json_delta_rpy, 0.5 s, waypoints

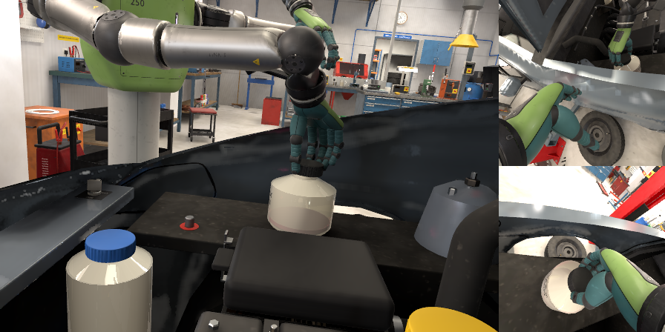R 640 51 958, 0 -2 -100, -25 97 -2, 51, tips 14 14 124, 21 79 125, 4 82 125, -13 76 121, -28 76 109. L 424 267 1148, 0 0 -100, -100 0 0, 96, tips 15 12 123, 21 -106 124, 4 -106 125, -13 -107 122, -28 -104 102. Camera 1092 -486 1128, -72 64 -26, 64 76 9

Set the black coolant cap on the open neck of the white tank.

{"right": {"position": {"x": -0.4, "y": 0.3, "z": -8.7}, "grip": 0.37, "thumb": {"thumb_x": 1.6, "thumb_y": 40.0, "thumb_z": -11.9}, "index": {"index_x": -1.0, "index_y": -22.9, "index_z": -5.2}, "middle": {"middle_x": 1.4, "middle_y": -14.4, "middle_z": -3.2}, "ring": {"ring_x": 0.4, "ring_y": -4.8, "ring_z": -0.9}, "little": {"little_x": 0.2, "little_y": 0.2, "little_z": 0.1}}}
